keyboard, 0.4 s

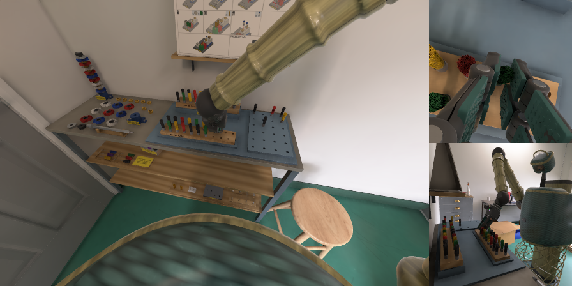R 16 414 486, 12 83 55, 98 0 -21, 13. Base. Camera 487, 0 73 68, 100 0 0

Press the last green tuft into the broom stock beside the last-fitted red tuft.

> r9 w1 z15
